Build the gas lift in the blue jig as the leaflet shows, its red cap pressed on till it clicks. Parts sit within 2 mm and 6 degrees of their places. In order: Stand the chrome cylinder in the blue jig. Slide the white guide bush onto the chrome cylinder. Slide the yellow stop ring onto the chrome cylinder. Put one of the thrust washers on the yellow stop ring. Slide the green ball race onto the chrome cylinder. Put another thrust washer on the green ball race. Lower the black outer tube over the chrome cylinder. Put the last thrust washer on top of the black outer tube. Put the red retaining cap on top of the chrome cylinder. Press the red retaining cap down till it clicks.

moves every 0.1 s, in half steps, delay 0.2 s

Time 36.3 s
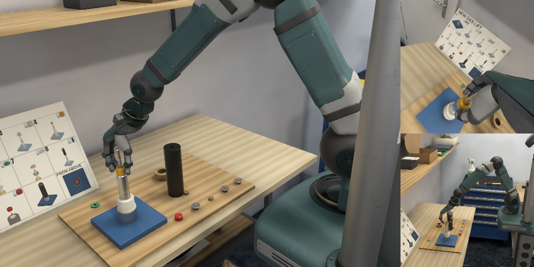C526 R443618456502598478422515561038t515521624i521573625m504574625e532510425

R500440500
R500426500
R500426500
R500436500
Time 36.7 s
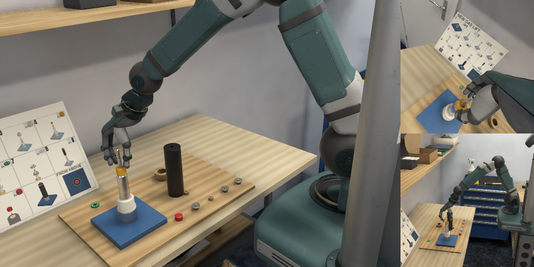C526 R443612456502598478422515561038t515520624i521573625m504574625e535508424

R500456500
R500480500
hold
R500500500
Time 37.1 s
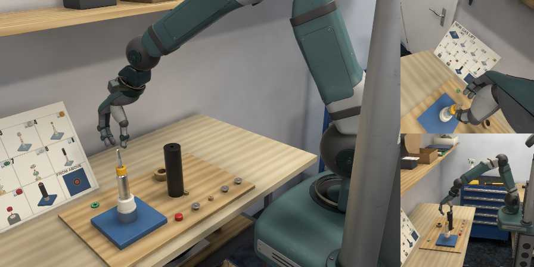C526 R443599456502598478422515561038t515520624i521573625m504574625e540506421

hold
Ri500502500m500499500
Rt500492501i499509502m500491496
Rt500481501i497520501m501475478
Rt501476500i495527498m502473462
Rt501476498i495520498m503482459
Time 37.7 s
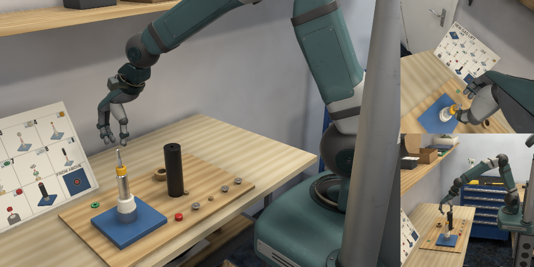C526 R443598456502598478422515561040t515519625i521576626m504571624e541506421

Rt501484497i497513497m501494473
Rt500491498m500499488
Rm500499495
hold
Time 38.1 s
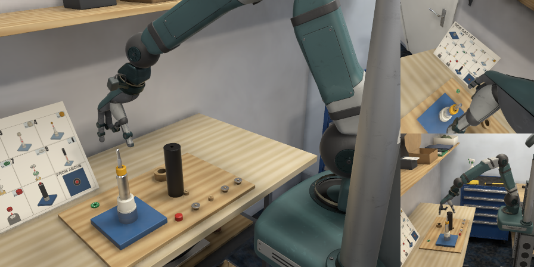C526 R443598456502598478422515561067t516491624i516603624m506544580e541506421

Rm500500498
hold
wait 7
R522514511502500501500t500511501i500484501
R544530519504500500500t500512501i500482498
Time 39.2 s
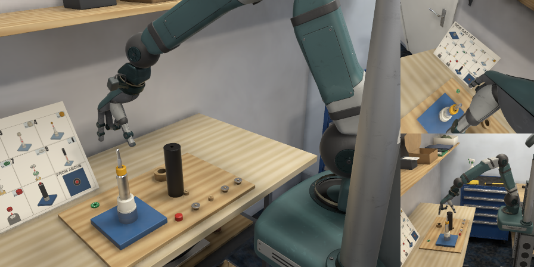C526 R443598456502598478422515561072t515487623i516606624m506544574e541506421

R564548526507500500500t500513501i500485495
R570560527509500501500t500510497i500486483
R572572527509500501500t500511490i501489485
R574576525509500501500t500513483i501490490
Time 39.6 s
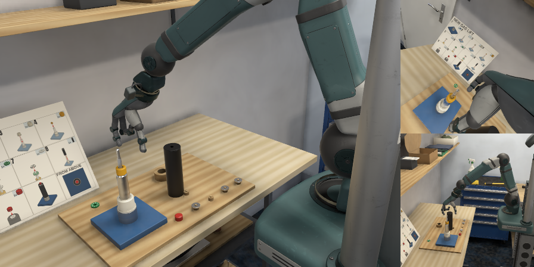C526 R452605460502598482422513561049t515501624i516586621m506544574e543505421

R572578524509500501500t500509485i500498497
R568580522509500501500t501511491i500496500
R567582521509500501500t500502502i501495499m500500499
R565584520509502501500t500501500i500497500m501500500
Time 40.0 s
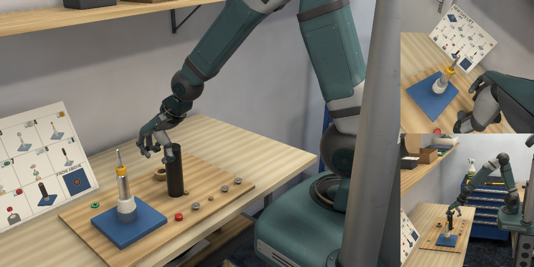C526 R467621465501599488422508562029t516515608i516575608m506544574e545505423

R563584519509502501500t500503498i500497499
R561586518509502501500t501510495i501493498m500500498
R556584515509502501500t501503498i500501500m499500500
R548578512507502500500
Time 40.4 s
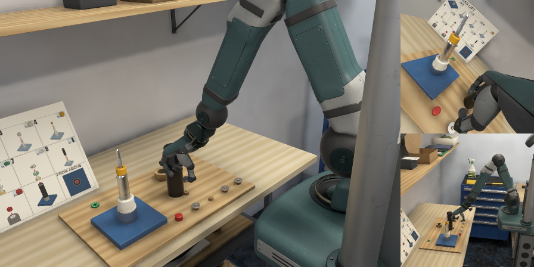C526 R479638468500600495423504563022t516520607i517570607m507544574e540508429

R534562509505500499500t500497501
R522546506504500500500m500500501
R512524503
hold
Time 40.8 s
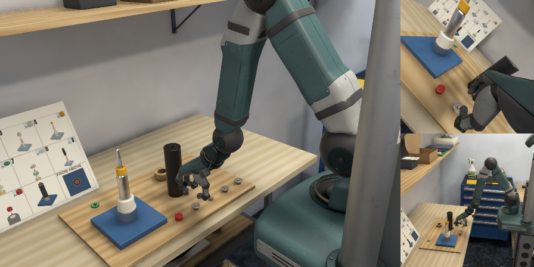C526 R488653470500600499423501564020t517522606i517572607m506544574e531515439

R502500501
hold
hold
R500516500
R500528500
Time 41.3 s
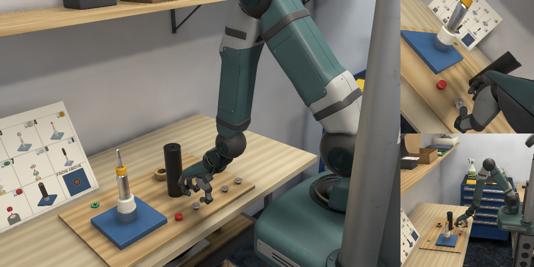C526 R489655471500600500423500564021t517522606i517572607m506544574e529517442

R499532502
R500526500
R500516500
hold
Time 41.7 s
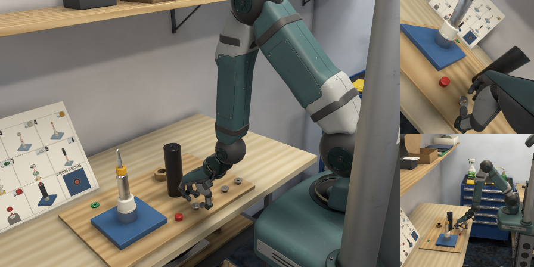C526 R489660471500600500423500564021t517522606i517572607m506544574e526520444

hold
hold
Rt500505500i500495500
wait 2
Ri501495500
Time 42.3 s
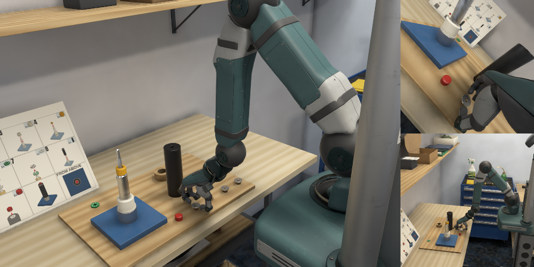C526 R489662471500600500423500564020t517522606i517571607m506544574e524522446

Rt501502500
Ri501495500
Rt500503500i500495500
Rt500500499i500499500
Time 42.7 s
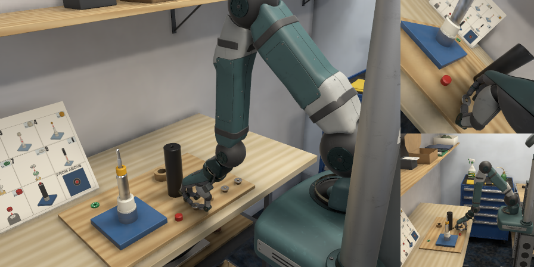C526 R489662471500600500423500564012t517527606i518565608m506544574e524522446

Rt500502499i500498499m500500498
Rm500500497
R500488500t500504499i500496498m500500497
R500468500m500500497
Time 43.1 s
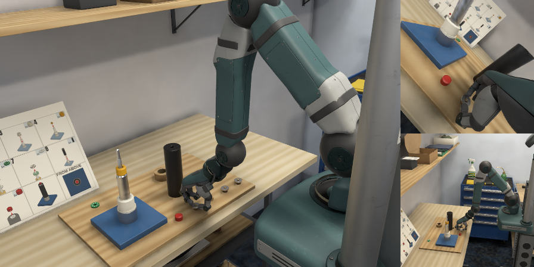C526 R489661471500600500423500564011t517527606i518563608m506544574e524522446

R494446499500498500500i501496499m500500497
R484432495500496500500m500500497
R472420493500492500500m500500497
R459412490500490500500
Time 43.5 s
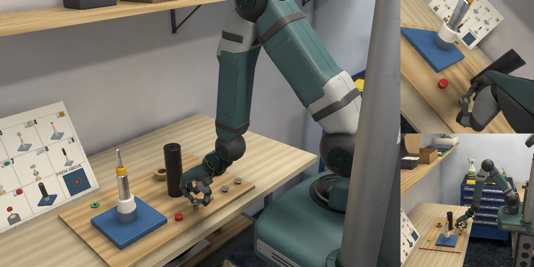C526 R488656471500600500423500564009t517529607i518563607m506544570e529517442

R451408489500490500500m500500497
R445408486500490500500
R442410484498488499500
R439410482500488500500
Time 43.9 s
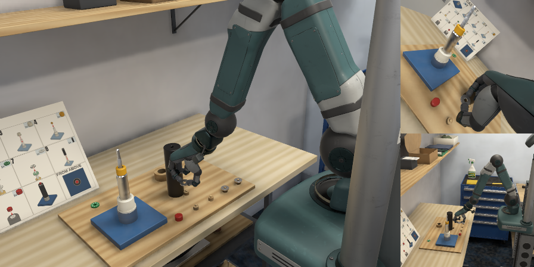C526 R481638469500600501419500559009t517529607i518563608m506544566e540508430

R437414481500488500500
R433418479500488500500
R427422478500488500500
R422426475500486500500
